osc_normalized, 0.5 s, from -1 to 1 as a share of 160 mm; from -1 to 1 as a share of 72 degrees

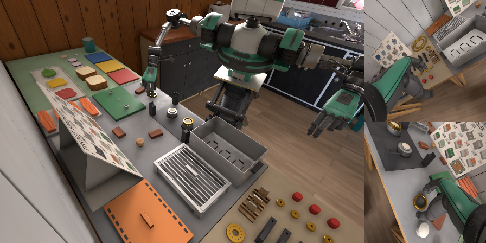R 379 -380 30, 0 1 -100, 94 35 0, 64, tips 15 7 124, 24 86 126, 6 86 125, -10 40 66, -21 39 60. L 476 397 235, 0 1 -100, -97 26 0, 64, tips 15 -7 125, 24 -86 126, 6 -86 125, -10 -40 66, -22 -39 59. Base. Camera 1133 233 638, -67 -36 -65, -52 85 7

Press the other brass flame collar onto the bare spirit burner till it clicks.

[-0.004, -0.002, -0.077, 0.000, 0.000, 0.000, -0.32, 0.000, 0.000, 0.000, 0.000, 0.000, 0.000, 0.000, 0.000, 0.000, 0.000, 0.000, 0.000, 0.000, 0.000, 0.000, 0.000, 0.000, 0.000, 0.000, 0.000, 0.000, -0.35, 0.000, 0.000, 0.000, 0.000, 0.000, 0.000, 0.000, 0.000, 0.000, 0.000, 0.000, 0.000, 0.000, 0.000, 0.000, 0.000, 0.000, 0.000]
